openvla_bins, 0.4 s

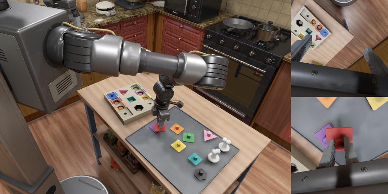R 72 134 1023, -2 77 64, 23 63 -75, 19. L -334 -289 873, -2 77 64, -92 -26 28, 110. Base. Camera 832, 2 -77 -64

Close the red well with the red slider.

67 99 157 130 99 103 0 128 128 128 128 128 128 255 128 128 128
